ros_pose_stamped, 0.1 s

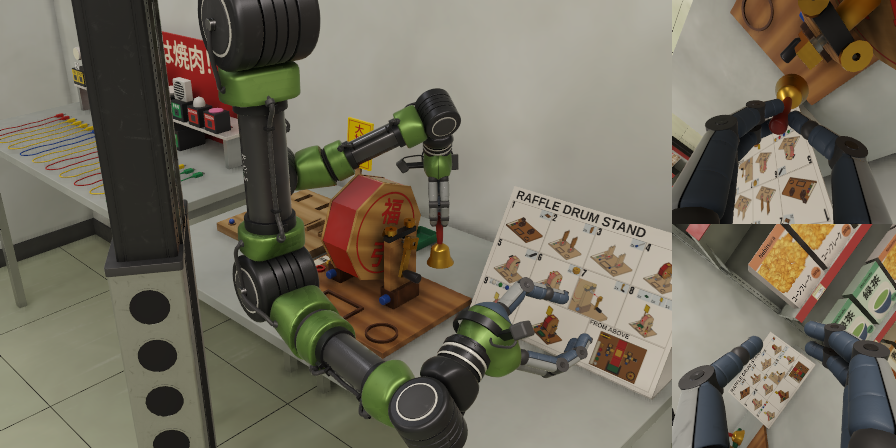R 433 -421 378, 97 25 -4, 15 -69 -71, 42, tips 0 -30 145, 12 29 147, -12 29 147. L 444 208 236, -1 -20 -98, 23 95 -20, 5, tips 0 12 144, 12 -9 146, -12 -12 147. Base. Camera 43 -1184 905, 12 90 -43, 99 -15 -3
right_pose: {position: {x: 0.4335, y: -0.4212, z: 0.3778}, orientation: {x: -0.696, y: 0.192, z: -0.600, w: 0.344}}
right_gripper: {position: 0.0422}
right_thumb: {thumb_x: 0.0000, thumb_y: -0.0305, thumb_z: 0.1450}
right_index: {index_x: 0.0115, index_y: 0.0286, index_z: 0.1466}
right_middle: {middle_x: -0.0115, middle_y: 0.0290, middle_z: 0.1469}
left_pose: {position: {x: 0.4445, y: 0.2082, z: 0.2364}, orientation: {x: 0.118, y: 0.988, z: -0.101, w: 0.008}}
left_gripper: {position: 0.0048}
left_thumb: {thumb_x: 0.0000, thumb_y: 0.0115, thumb_z: 0.1444}
left_index: {index_x: 0.0115, index_y: -0.0087, index_z: 0.1463}
left_middle: {middle_x: -0.0115, middle_y: -0.0121, middle_z: 0.1467}
base: {forward: 0.0000, left: 0.0000, turn_left: 0.000}

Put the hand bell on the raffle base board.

right_pose: {position: {x: 0.4334, y: -0.4211, z: 0.3779}, orientation: {x: -0.696, y: 0.192, z: -0.600, w: 0.344}}
right_gripper: {position: 0.0420}
right_thumb: {thumb_x: 0.0000, thumb_y: -0.0304, thumb_z: 0.1451}
right_index: {index_x: 0.0115, index_y: 0.0286, index_z: 0.1465}
right_middle: {middle_x: -0.0115, middle_y: 0.0295, middle_z: 0.1470}
left_pose: {position: {x: 0.3937, y: 0.1633, z: 0.2301}, orientation: {x: 0.191, y: 0.976, z: -0.102, w: 0.006}}
left_gripper: {position: 0.0000}
left_thumb: {thumb_x: 0.0000, thumb_y: 0.0012, thumb_z: 0.1402}
left_index: {index_x: 0.0115, index_y: -0.0015, index_z: 0.1433}
left_middle: {middle_x: -0.0115, middle_y: -0.0016, middle_z: 0.1426}
base: {forward: 0.0000, left: 0.0001, turn_left: 0.000}
